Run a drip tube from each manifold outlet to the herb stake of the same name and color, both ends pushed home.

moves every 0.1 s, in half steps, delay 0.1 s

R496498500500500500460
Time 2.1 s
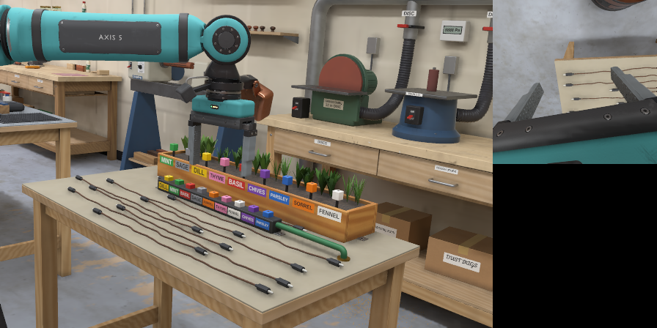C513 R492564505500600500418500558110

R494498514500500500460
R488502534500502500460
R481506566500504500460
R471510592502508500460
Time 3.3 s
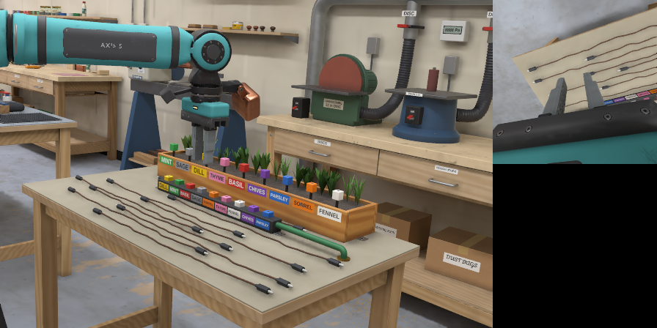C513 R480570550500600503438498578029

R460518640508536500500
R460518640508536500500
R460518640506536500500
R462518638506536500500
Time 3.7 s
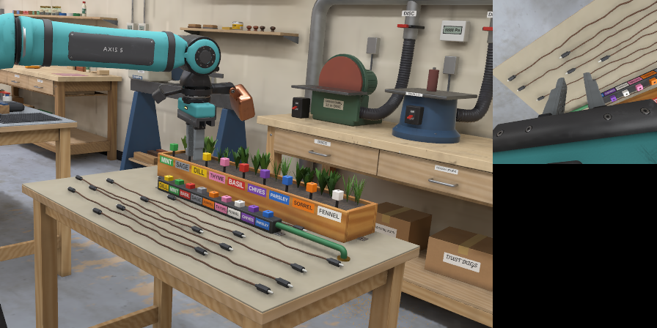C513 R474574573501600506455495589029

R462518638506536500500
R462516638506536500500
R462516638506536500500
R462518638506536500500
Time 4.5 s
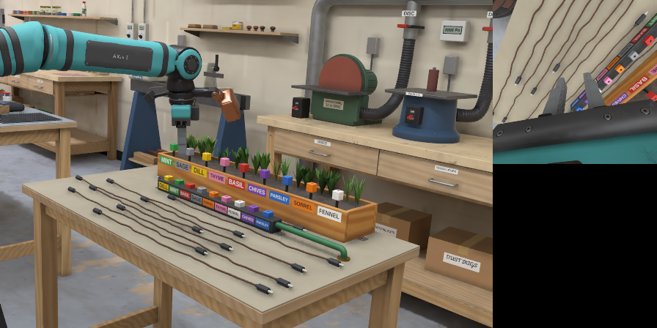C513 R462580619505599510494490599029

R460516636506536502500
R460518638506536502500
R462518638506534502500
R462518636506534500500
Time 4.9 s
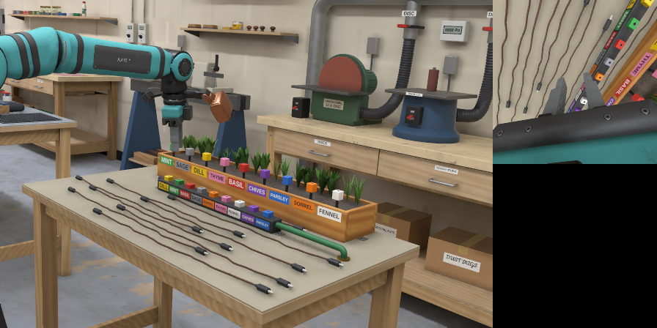C513 R456583642507599512515487598029

R462518636506534500500
R462516634506536500500
R462516636506536500500
R464518636506536500500
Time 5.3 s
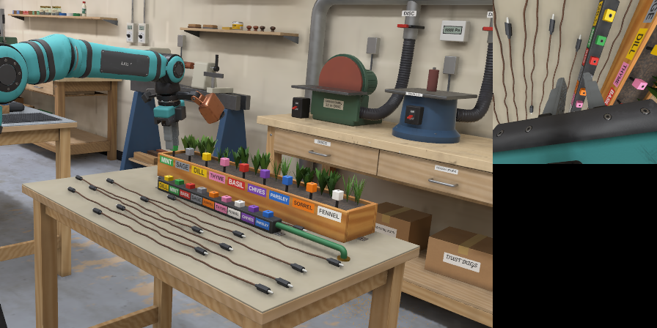C513 R450587665509599513535484592029

R464518636506534500500
R462518636506534502500
R462518636506534502500
R464520634506534500500
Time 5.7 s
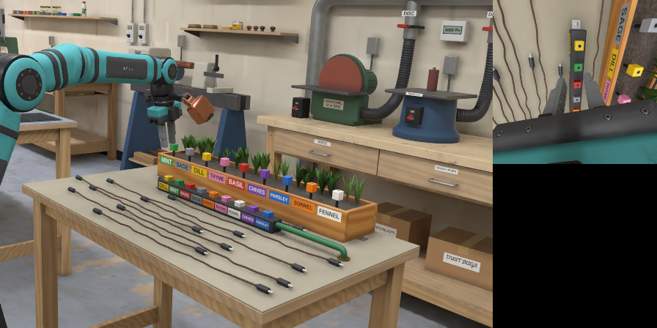C513 R444590688512598514553482583029

R464522634506532500500
R464528632506528500500
R466536626504520500500
R467548616504512500500
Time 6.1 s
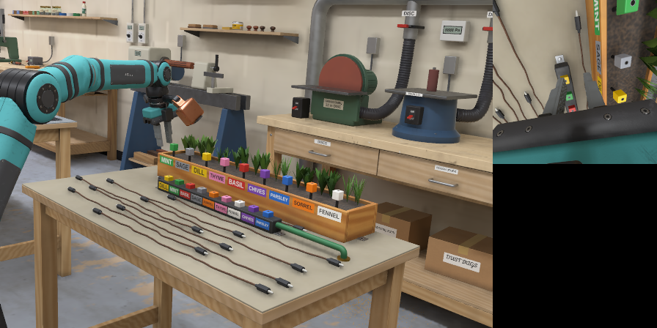C513 R438594710515598514567480572029

R475556590502506500500
R485562556
R494550526
hold
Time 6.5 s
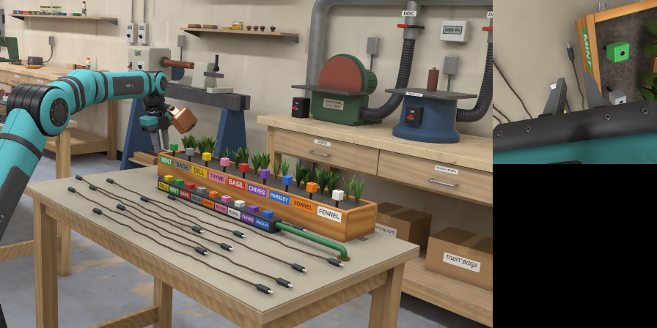C513 R434604725515598514569479569029

R498510500
hold
hold
hold
hold
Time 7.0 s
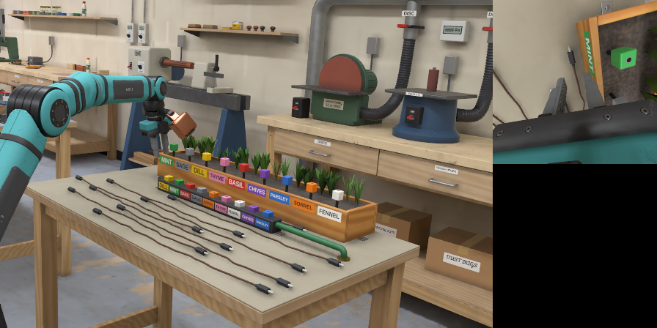C513 R434607726515598514569479569029

hold
R502494496
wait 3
R500496496
hold
hold
R498514504500502500495
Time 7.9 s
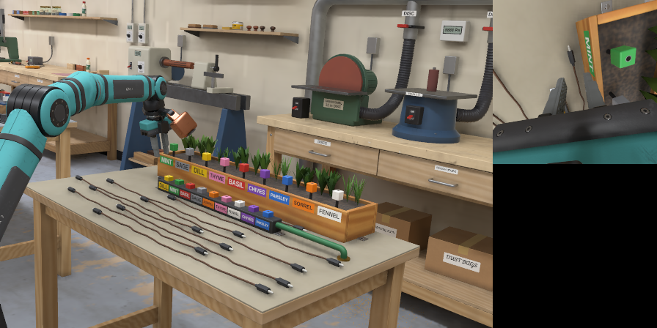C513 R434606725515598514569479569029

R496534510
R496558516
R498570518
R500572514
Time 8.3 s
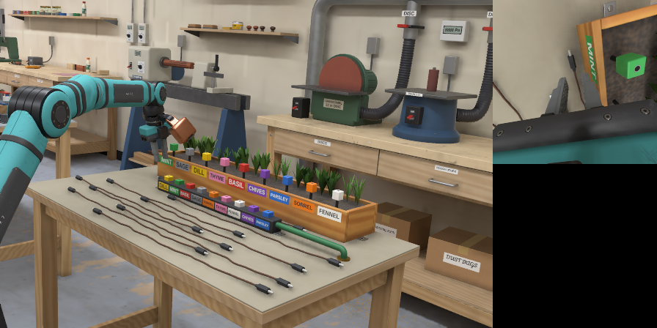C513 R433613727515598514570479568024

R502570512
R502560508
R504550504
R504536502
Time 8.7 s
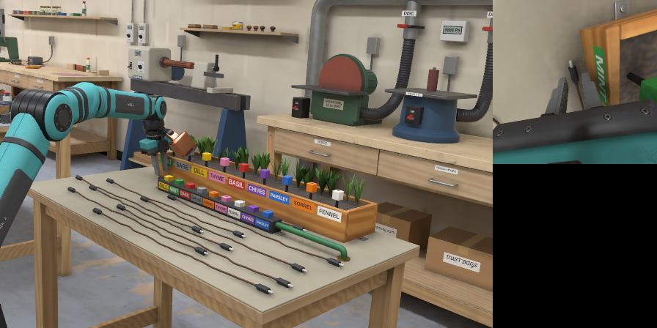C513 R433625730515598514570479568024

R504524500
hold
R500504498
hold
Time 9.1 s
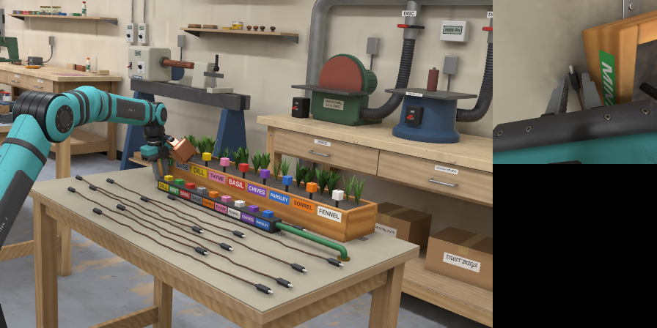C513 R434629730515598514570479568024

R500498498502500500476
hold
hold
hold
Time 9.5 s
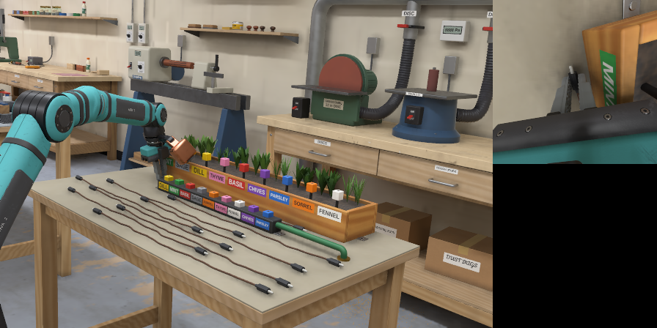C513 R434629730515598515570479568013

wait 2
R498476496
R494454494
R486422492498498502500
R472406494
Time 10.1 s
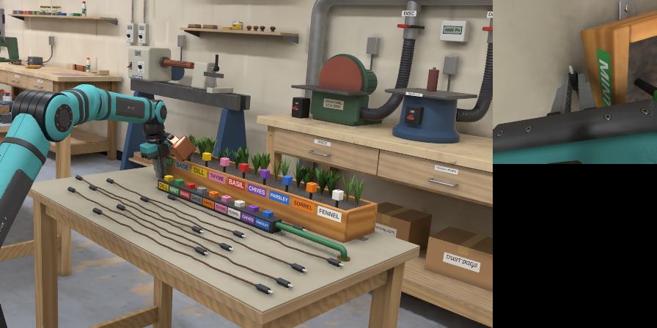C513 R433625730515598515570479568013

R444410507492496506500
R414428521490492510500
R390464535486490514500
R379498543484490516500
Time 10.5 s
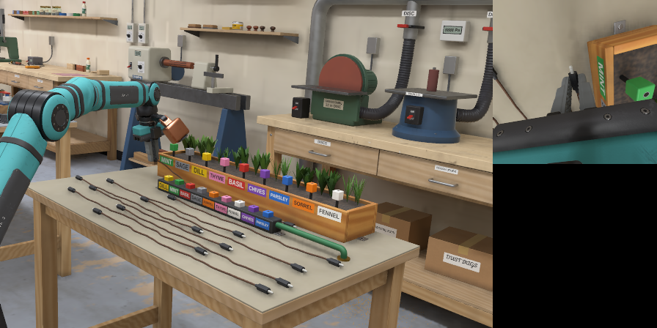C513 R424612732512599511569484571013

R381528545484490516500
R392548541484490514500
R426566527488492512500
R460576512
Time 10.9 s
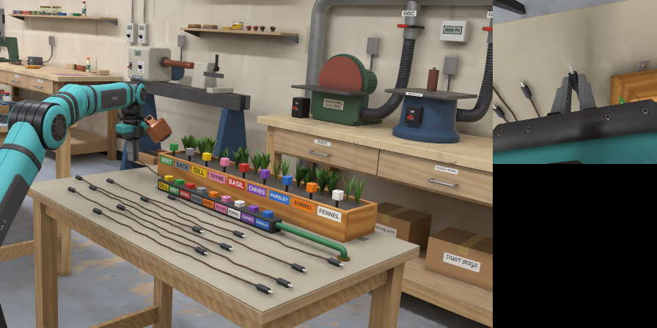C513 R405617739503600502565496576013

R488570502496498506500
R498552498
R500530498
hold
